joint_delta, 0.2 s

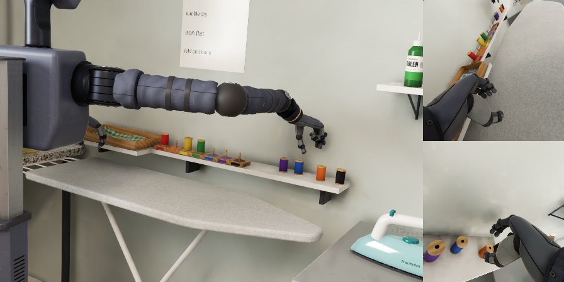R joints 83 79 -87 71 -130 46 -127, 583 -698 1080, 20 -19 -96, 71 -65 28, 44, tips 15 17 125, 23 76 126, 6 77 126, -10 40 66, -21 39 60. L joints 53 52 -61 109 77 -54 -12, 508 134 982, 5 -7 -100, -49 87 -9, 45, tips 15 -17 124, 21 -77 125, 4 -76 126, -13 -78 122, -28 -79 109. Torso joints 768. Base. Camera -1102 -988 1403, 92 36 -19, 37 -93 7

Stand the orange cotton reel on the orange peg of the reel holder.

R488491499452523465469499t500500500i500500500m500499500r500500500l501500500 L500500500500500500500501t500500500i500500500m500500500r500500500l500500500 B500500500
